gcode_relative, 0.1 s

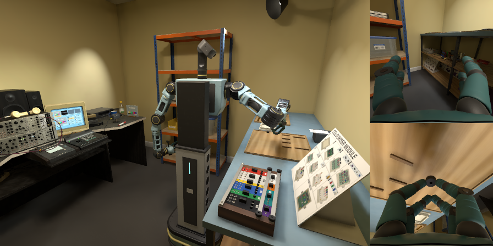R 306 -482 942, 24 11 -97, -45 89 -1, 15, tips 18 -16 131, 19 15 131, -19 6 130, -19 -6 130. L 205 260 733, 83 -54 10, -55 -84 4, 112, tips 19 66 131, 19 -66 131, -19 -66 131, -19 66 131. Base. Camera -1157 -463 1401, 86 43 -28, 44 -90 -2

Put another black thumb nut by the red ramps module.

T1 G91 G1 X-5.1 Y3.3 Z2.7 A-0.2 B0.3 C5.5 S0.5
